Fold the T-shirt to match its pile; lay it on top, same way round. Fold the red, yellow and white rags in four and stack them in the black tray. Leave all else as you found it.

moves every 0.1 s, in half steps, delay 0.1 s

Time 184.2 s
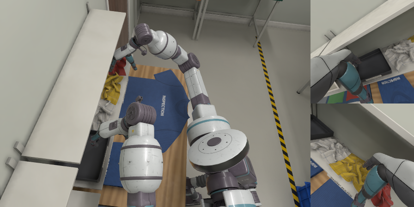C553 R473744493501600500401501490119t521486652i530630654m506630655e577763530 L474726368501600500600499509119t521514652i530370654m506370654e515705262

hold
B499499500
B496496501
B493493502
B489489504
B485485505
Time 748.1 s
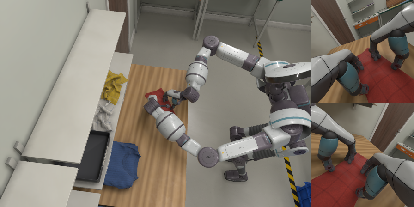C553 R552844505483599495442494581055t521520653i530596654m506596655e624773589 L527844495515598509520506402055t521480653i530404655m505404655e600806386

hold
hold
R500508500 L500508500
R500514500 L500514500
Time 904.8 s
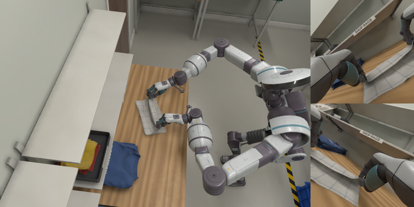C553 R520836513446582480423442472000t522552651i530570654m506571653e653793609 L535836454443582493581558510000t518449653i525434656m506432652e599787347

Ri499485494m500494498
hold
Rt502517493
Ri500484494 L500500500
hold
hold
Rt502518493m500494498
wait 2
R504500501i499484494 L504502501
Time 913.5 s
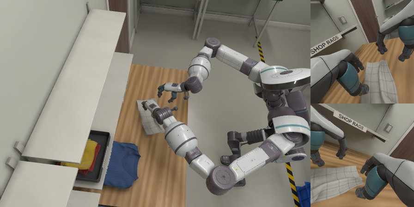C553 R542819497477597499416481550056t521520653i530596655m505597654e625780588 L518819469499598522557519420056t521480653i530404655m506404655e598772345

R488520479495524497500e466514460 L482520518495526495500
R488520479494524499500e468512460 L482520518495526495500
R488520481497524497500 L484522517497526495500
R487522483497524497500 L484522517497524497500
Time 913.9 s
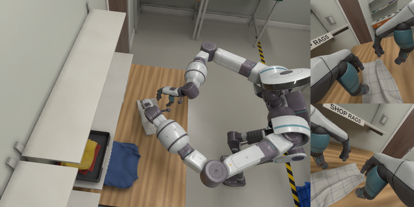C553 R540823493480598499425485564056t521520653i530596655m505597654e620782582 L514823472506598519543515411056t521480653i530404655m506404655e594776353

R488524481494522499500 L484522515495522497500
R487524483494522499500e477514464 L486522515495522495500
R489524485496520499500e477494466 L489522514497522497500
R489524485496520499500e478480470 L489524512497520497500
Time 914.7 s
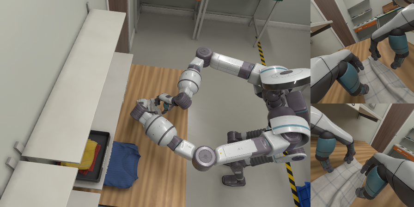C553 R535834486482598498450492586056t521520653i530596655m505597654e609781565 L509834477516598510510509401056t521480653i530404655m506404655e587784379

R492522492498512500500e487490477 L494522507496512499500
R495518493498508500500e492490488 L497520503498508500500
R497510497498506500500e494488490 L499512504498506500500
R498506498
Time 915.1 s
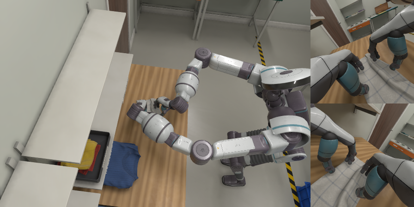C553 R534839485482598498457493590056t521520653i530596655m505597654e607779562 L508839478518598507503507400056t521480653i530404655m506404655e586785384

hold
R500500500
hold
L498502500
R498502500e498490498 L498504500
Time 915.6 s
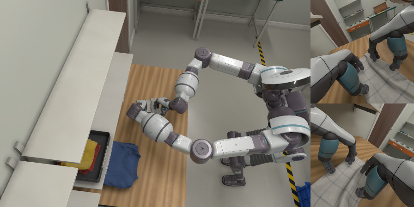C553 R534840484482598498458494591056t521520653i530596655m505597654e607778562 L508839479518598506501506400056t521480653i530404655m506404655e586785385

R496506499500500502500e497484495 L498506500
R494510499e495482493 L498510500
R492514498e497486495 L496514499500500498500
R492514498e498496498 L496514499
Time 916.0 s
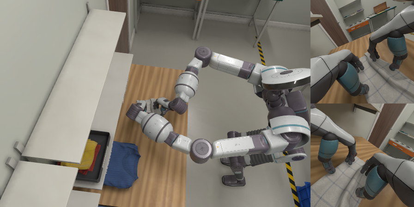C553 R533841484481598498458494591056t521520653i530596655m505597654e606775561 L508841478518598506501506400056t521480653i530404655m506404655e586786387

R494514499500500502500e498504498 L496514499500500498500
R498514500 L498514500
R498512500 L498510500
R500510500 L498508500
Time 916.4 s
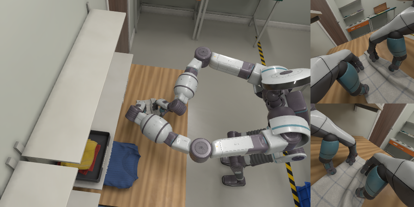C553 R532844484480598498458493591056t521520653i530596655m505597654e606776560 L507844478519598506501506400056t521480653i530404655m506404655e585788388

R500508500 L500508500
hold
R500504500 L500502500
hold
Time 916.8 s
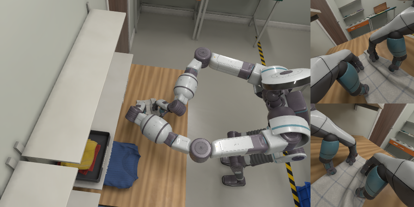C553 R532845484480598498458494591056t521520653i530596655m505597654e606777560 L507846478519598506501506400056t521480653i530404655m506404655e586788388

hold
R500504502t501499500 L500504500
R500506502500500500500
R500506500 L500504500
hold
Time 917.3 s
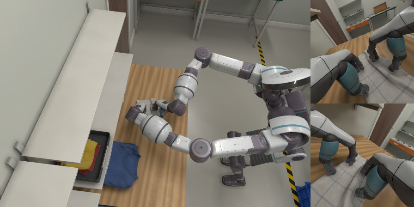C553 R532846484480598497458494591056t522520653i530596655m505597654e606777560 L507846478519598506501506400056t521480653i530404655m506404655e586789388

Rt500499501
hold
hold
R500508500 L498504500
R500510500 L498506500
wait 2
Rt499498500 L498508500
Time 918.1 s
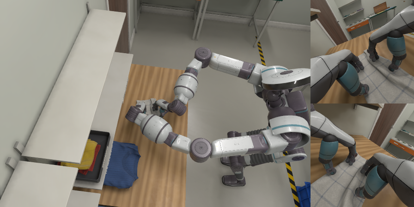C553 R532845484480598497458495591055t522521653i530596655m505597654e606777561 L507846478519598506501506400056t521480653i530404655m506404655e586789388

L500510500
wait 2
Rt499497500 Lt500501501
Rt498497500
hold
R498510500 L498512500
Rt499500500i500498500m500498500 Lt500499500i500502500m500502500
Rt500503500m500499500 Lt500497500m500501500
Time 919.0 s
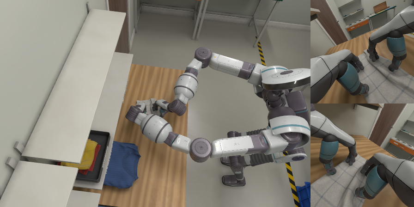C553 R532846484480598497458494591056t522520653i530596655m505597654e606778561 L507846478519598506501505400055t521480654i530404655m506404655e586788389

R498512500t500508499i500495499m500497499 Lt500493499i500505500m500502500
Rt500513498i500492499m500496499 Lt500491498i500505499m500503499
Rt500513498i500492499m500495499 L500512502t500490498i500505499m500504499
Rt500513498i500492499m500495499 Lt500491499i500505499m500504499
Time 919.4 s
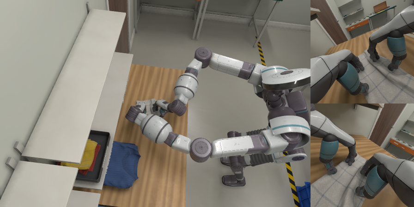C553 R532846483480598497458495591046t522526653i530591654m505594654e606778560 L507846478519598505501505400048t522475653i530409654m506405654e586789389

Rt500506500i500496500m500496500 Lt500495500m500503500
Rt499500501i500499501 Lt500498500i500501500
Rm500497501 Lt499501501m500502501
Rt499496501i500501500m500498501
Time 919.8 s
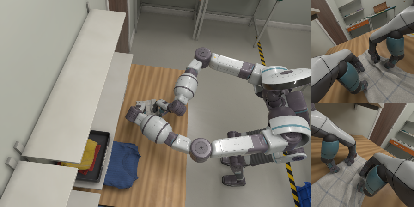C553 R532846484480598498458494591031t523536652i530585654m506589654e606778560 L507846478519598506501506400037t522468652i530413654m506409654e586789389

Rt499494501i500502500m500500501 Lt499502501
Rt499491501i500505500m500501500 Lm500502500
Rt499491501m500502500 Li500500501
Rt499491501 Lt499502500
Rt499491501m500502501
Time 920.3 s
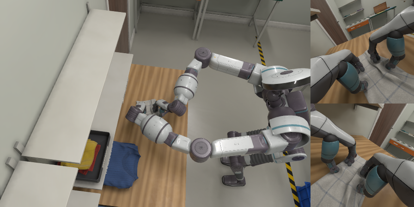C553 R532846484480598498458494591038t522531652i530590654m506590654e606778560 L507846478519598506501506400037t522469653i530412655m506410654e586789389

Rt499497501
Rt499502500i500498500m500499500 Lt499503501i500499500
Rt500507500i500495500m500498500
Rt500510498i500493499m500497499
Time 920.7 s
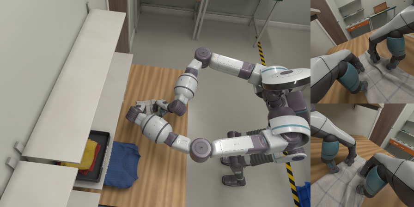C553 R532846484480598497458494591039t522530652i530589654m506590654e606778560 L507846478519598506501506400037t522469653i530412655m506411654e586789389

Rt500515497i500491498m500495499 Lt499502501i500502500m500503501
Rt500513497i500492498m500494499 Lt499499500m500501500
Rt500506499i500496499 Lt500494499i500506499m500502500
Rt500499501i500500501 Lt500489498i500508498m500503499
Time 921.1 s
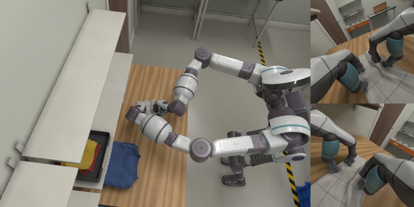C553 R532846484480598498458493591016t523545650i530579652m506585653e606778560 L507846479519598506501506400035t522468653i530414655m506412654e586789389

Rm500498501 Lt500486497i500509498m500505499
Rt499496502 Li500507499m500505499
Rt499496501i500501500 Lt500495499i500503500
Li500502500m500504500
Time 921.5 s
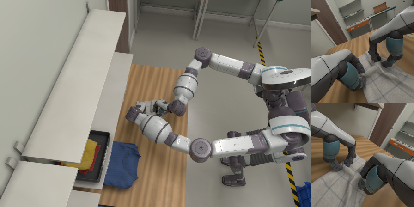C553 R532846484480598498458493591020t522542651i530580653m506583653e606778560 L507847479519598507501507400015t522455650i530424653m506416653e586789388

Rt500497501i500501501
Rt500499501m500499501 Lt500498500i500502500m500504500
Rt500504499i500496499m500497500 Lt500496499i500503499m500504500
Rt501511497i500491497m500494499 Lt500494499i500504499m500504500
Rt501516495i500488496m500493498 Lt501491497i500506498m500505499
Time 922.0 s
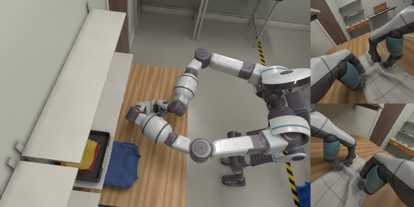C553 R532846484480598498458493591017t522543651i530578653m506582654e606778560 L507847479519598507501507400010t523453650i530426652m506419653e586789388

Rt501514495m500494498 Lt501490497i500507498m500506499
Rt501510496i499493498m500495499 Lt501490497i500507498m500506499
Rt501508498m500496500
Rt501508498 Lt501490496i499508497m500505499
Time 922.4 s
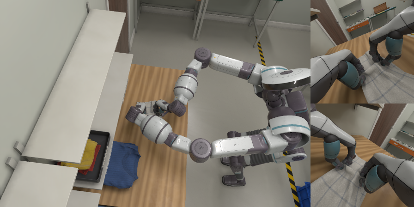C553 R532846484480598498458493591001t523553648i530572652m506577652e606778560 L507847479519598507501507400002t523448649i530429652m506423652e586789388

Rt501509497i500492498m500496500 Lt501489496i499509497m500505499
Rt502509497i500490498 Li499510497
Rt502510496i500489497m500496499
Rm500496499 Lt501488496i500511497m500505500
Rt502511496i500489496 Lm500505499
Lt501487495
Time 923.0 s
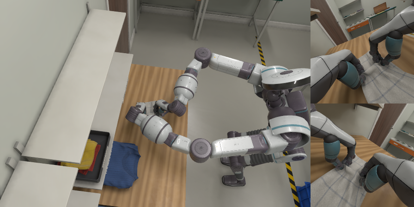C553 R532846484480598498458493591000t522554649i530572653m506572652e606778560 L507847479519598507501507400001t523448650i530429653m507426653e586789388

Rm500497500 Lt501486495i499512496m500505499
Rt501512496
Ri499488496 Lm500505499
Rm500497499 Lt502485494i500513495m500506498
Rt501512495i499487496m500496499
Rt502513495
Lm500505499
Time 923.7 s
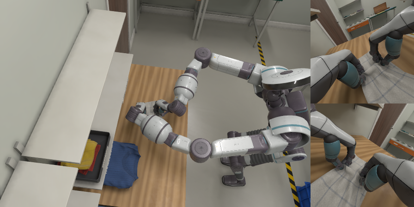C553 R532846484480598498458493591000t522554650i529572654m506571652e606778560 L507846479519598507501507400000t523448651i530429654m506427653e586789388

Ri500486495
Rm500496499
R500506500
R500502500 L498502498t501484494
R500496500t502514495 L498496498
R502486500 L500486498i500514495m500505498e499484494
R504476501500498500500 L502476498500498500500
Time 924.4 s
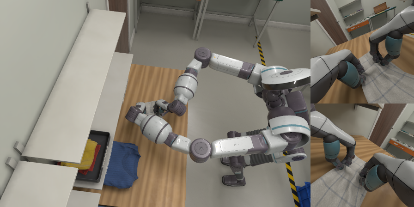C553 R532845484480598498458494591000t522554650i530573654m506569652e606777561 L507845478519598506501506400000t523448651i530429654m506428653e586788388

R506468499t502515494i500485495m500496499 L505466497m500505498
R506466499500496500500e503476507 L507464497500498500500m500505498
R506466499502496500500e503472507 L507464497502496500500
R506464499502496500500i499484494m500496498 L509464498502496498500
